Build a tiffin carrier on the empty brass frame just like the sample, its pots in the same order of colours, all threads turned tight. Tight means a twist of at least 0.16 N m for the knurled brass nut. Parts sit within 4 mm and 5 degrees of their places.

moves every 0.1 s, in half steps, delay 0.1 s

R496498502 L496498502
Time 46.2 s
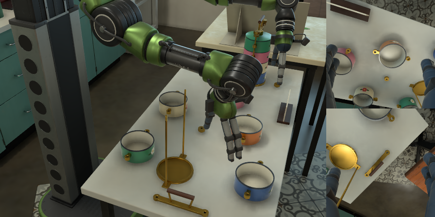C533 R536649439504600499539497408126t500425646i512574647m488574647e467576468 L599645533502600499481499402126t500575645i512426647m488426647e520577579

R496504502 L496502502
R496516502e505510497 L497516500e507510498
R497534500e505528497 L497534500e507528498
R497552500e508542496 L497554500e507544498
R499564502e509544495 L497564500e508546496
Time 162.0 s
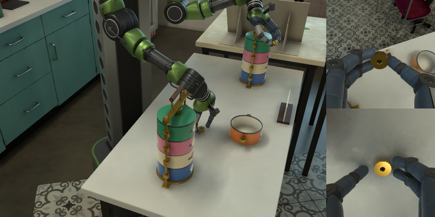C533 R535705530500600500418500442038t500472645i512527647m488527647e457614566 L606637580549567445426500433018t500518645i512483646m488483646e512626644

hold
Rt500504500i500496500m500496500
Rt500505500i500495500m500495500
Ri500495500m500495500
Rt500505500i500495500m500495500
Rt500505500i500495500m500495500
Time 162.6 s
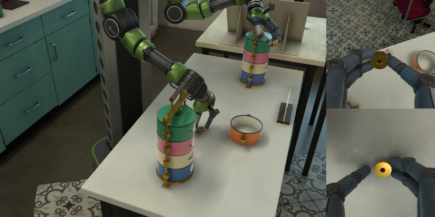C533 R535706530500600500419500442029t500476645i512523647m488523647e457614566 L606637580549567445426500433018t500518645i512483646m488483646e512626644

Rt500503499i500497499m500498499
Rt500509497i500493498m500493498
Rt500502500i500498500m500498500
Rt500504499i500496499m500496499
Rt500507498i500493498m500494498
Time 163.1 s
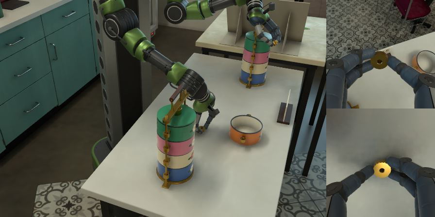C533 R535706530500600500419500442018t500482644i512518646m488518646e457614566 L606637580549567445426500433018t500518645i512483646m488483646e512626644

R497498500i500494498
R497492500t500506498i500495499m500495499
R497480500t500505499i500496499m500496500
R497458500t500504499m500497499
R497438500t500503499i500497499m500497499
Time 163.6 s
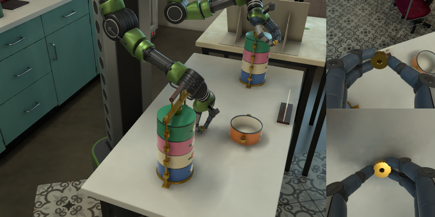C533 R535705530500600500419500442017t500483645i512517646m488517646e456614567 L606637580549567445426500433018t500518645i512483646m488483646e512626644

R499434502t500502499i500498499m500498499
R499444502t500501500m500499500
R499466502i500499500
hold
R497494500
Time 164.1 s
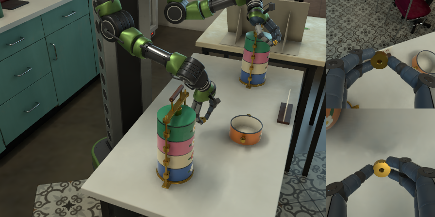C533 R535694530500600500418500442019t500481645i512517646m488518646e453616569 L606637580549567445426500433018t500518645i512483646m488483646e512626644

hold
Rt500501500
Ri500499500m500499500
Rt500500499
Rm500500499
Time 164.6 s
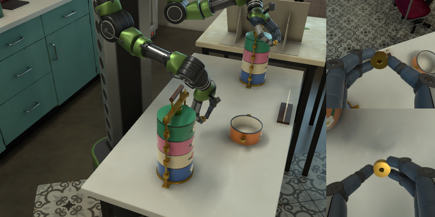C533 R535693530500600500418500442019t500481646i512518647m488518647e453617569 L606637580549567445426500433018t500518645i512483646m488483646e512626644

Ri500500499
R497498500t500501500i500499499
Rt500504500i500497499m500497500
Rt500507498i500495499m500495499
Rt500508498i500494499m500494499
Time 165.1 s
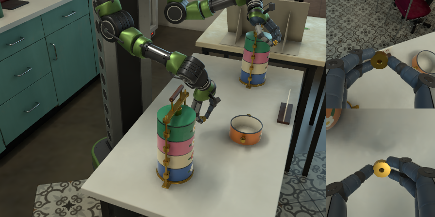C533 R535693530500600500418500442019t500482645i512517646m488518646e453617569 L606637580549567445426500433018t500518645i512483646m488483646e512626644

Rt500506498i500495499
Rt500504499i500496499m500496499
R498492499t500501499i500498499m500498499 L497498495501502498500
R501482496t500501500 L497498485504506495500
R506460489501500498500t500501500i500499500m500499500 L494498465507514488500
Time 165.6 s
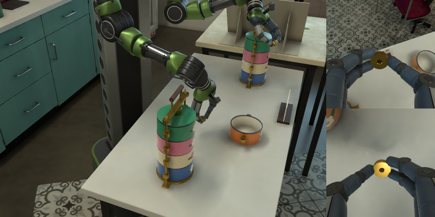C533 R535693530500600500418500442018t500482645i512517647m488517646e453617569 L606637579549567445425500434018t500518645i512483646m488483646e512626644

R512434481503498500500t500501500 L493496441512524479500
R516406470 L487496413516536470500
R520382458503498500500 L482498387521546463500
R521370448504498498500t500501500m500499500 L475498369524556456500
R518366441504498498500 L467498360525564451500
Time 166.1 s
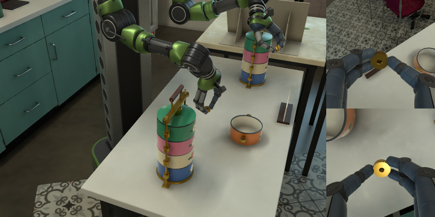C533 R538676524501600501419501441019t500481645i512517647m488518647e455615567 L604637563549564441415522453018t500518645i512483646m488483646e518626643

R512372439504498498500i500500499 L458498358524570450500
R508380435504498498500 L452498361523574452500
R500392432504498498500 L448498365521578453500
R496402431t500501500 L444496370521580453500
R490412429503498500500 L443496374520580455500
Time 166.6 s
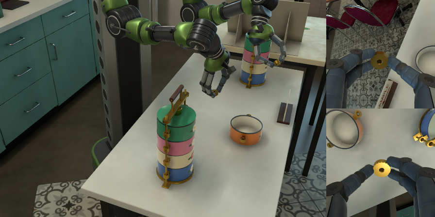C533 R541651510502600504420504440019t500481646i512518646m488518647e461608556 L596637533537560429418557505018t500518645i512483646m488483646e531624631

R485420428503498500500m500500499 L440494379518580458500
R481426427 L439494384516582460500
R477432426503500500500 L438492388516584460500
R473438428503500500500t500500499 L439490394515584461500
R468444427t500501499i500499500m500499500 L439486399515584461500
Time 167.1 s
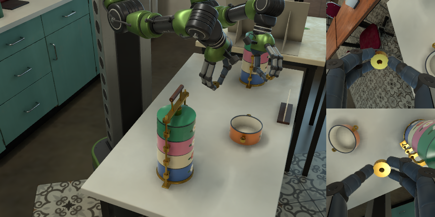C533 R538635495502600506421506440020t500481646i512518646m488518646e465598545 L583636507511562422457573553018t500518645i512483646m488483646e539618612

R464450429 L441484406516584464500
R460454428500502500500t500504499i500497500m500497500 L441482413516584464500
R456458430t500505499i500496499m500496499 L442478419516584464500
R452460432499504502500 L441476426517584462500
R448462434499504502500t500503499i500497499m500497499 L441472436517584462500
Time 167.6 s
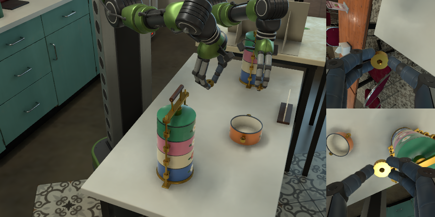C533 R531626479503600507420506440018t500482645i512517647m488518646e465589534 L571634488482572432516570570018t500518645i512483646m488483646e543607591

R445466437499504502500t500502499i500498499m500498499 L439470445520584462500
R442470442497506500500t500501500i500499500 L434468458521582460500
R439474445496506502500t500501500m500499500 L427466471524582460500
R434480451495508503500t500501500 L416466488525580458500
R430486456495508503500 L404468503526576457500
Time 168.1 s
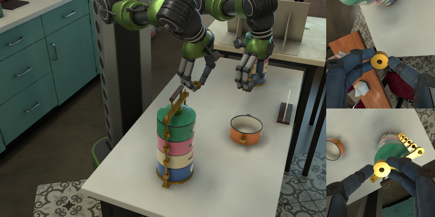C533 R519620466502600506418505443019t500482645i512518647m488518646e460583526 L557628478471587460572548551018t500518645i512483646m488483646e539593574

R430496463493510502500t500501500i500499500 L389472522526572457500
R432506470493510502500m500499500 L372478537526566460500
R437516476493510502500 L365486549527558463500
R444524484495508503500 L363496555523548467500
R455528490495506503500 L377506554519538472500
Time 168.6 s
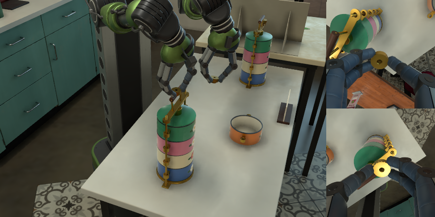C533 R505620458500600501414501449019t500481646i512518647m488518647e454585524 L532624484486598490598515514018t500518645i512483646m488483646e522591570

R467530494496506502500 L400510546513528480500
R478528498t500500499 L429512536510518487500
R489520501 L457512522506510492500
R496514502499500502500 L479510514
Lt500496499i500502500
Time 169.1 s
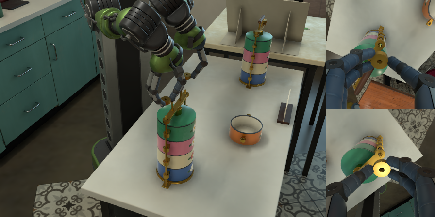C533 R499626456499600499412499452020t500481645i512518647m488518647e450589525 L515626491498600500600502498018t500518645i512483646m488483646e510596574

Rt500502500
hold
Rt500503500i500498499m500498499
Rt500502499 Lt500497499
Ri500499499m500499499 L500498503t500498499
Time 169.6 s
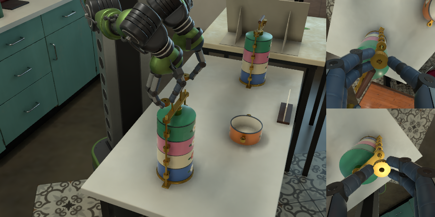C533 R499627456499600499412499452019t500482645i512517647m488518647e450590526 L514627492498600500600502498018t500518645i512483646m488483646e509596574

Rt500501500 Lm500502499
R503496505 L502498504i500502500
Rt500502500i500498500m500498500
R502496507t500503499 Lt500496499i500503499m500503499
Rt500502499
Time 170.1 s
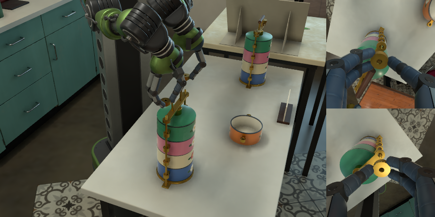C533 R499627456499600499412499452019t500481646i512517647m488518646e450590526 L514627492498600500600502498019t500518644i512483647m488482646e509596574

hold
Rt500501500i500499500m500499500 Lt500497499
hold
R502498504
R503504502t500501500 L502506504
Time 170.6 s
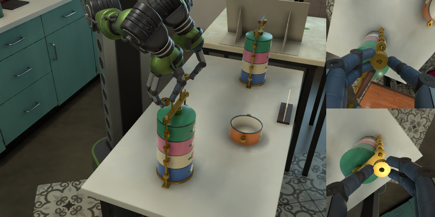C533 R499627456499600499412499452019t500481646i512518647m488518647e450590526 L514627492498600500600502498018t500518645i512483646m488482646e509596574

R503514502 L502514504502500501500
R503526502 L503526505
R503534502t500500499i500500499m500500499 L505532504503500502500
R503534502 L503536502
R502530501 L502532504
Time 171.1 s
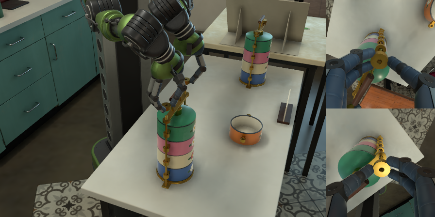C533 R500632456499600499412499452020t500481645i512518647m488518647e450590526 L515632492497600502600503498018t500518645i512483646m488482646e509597575

R500526503t500502500i500499500m500499500 L500528503500500500500
R500524503t500505499i500497499m500497499 L500522503
R499518504t500507498i500495499m500495499 L500518503
R501512506t500505498 L501512506
R502506504t500503499i500496499m500496499
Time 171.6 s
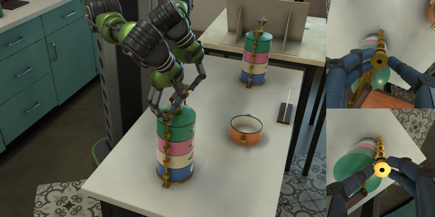C533 R500637456499600499412499452018t500483645i512517646m488518646e450591527 L515637492497600502600503498018t500518645i512483646m488482646e510597576

Rt500502499i500497499m500497499 L502502504
Rt500501500i500498500m500498500
Ri500499500
Rt500501500
hold
R500498503499528502500t500501500m500499500 L500498503500526500500
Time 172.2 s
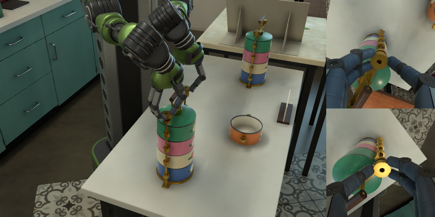C533 R500638456499600499412499452019t500482645i512518647m488518647e450591527 L515638492497600502600503498018t500518644i512483646m488482646e510598576

R499498502499574502500t500501500i500499500 L500498503500572500500
R499500502499616502500t500501500 L500498503500616500500
R499498502498640499500t500501500 L500498503500640500500
R499498502498648499500i500501500 L502498501497648500500
R499498502498650499500 L500498500497650500500
